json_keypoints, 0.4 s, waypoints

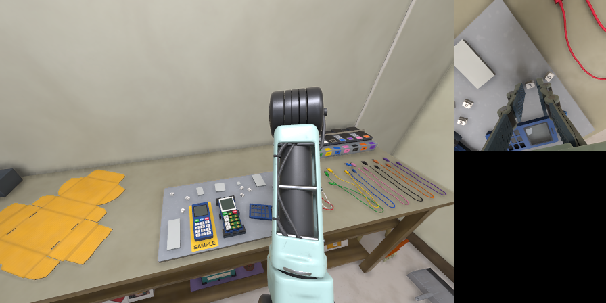R 507 -275 50, 0 0 -100, -41 -91 0, 25. Base. Camera 6 113 659, 79 -21 -57, -25 -97 0
{"arm": {"points": [507.3, -275.2, 170.2, 516.3, -254.7, 50.1, 497.9, -296.0, 50.2]}, "base": [0.0, 0.0, 0.000]}

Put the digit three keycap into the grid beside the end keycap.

{"arm": {"points": [506.4, -273.8, 155.9, 515.7, -253.8, 35.8, 497.4, -295.1, 36.1]}}
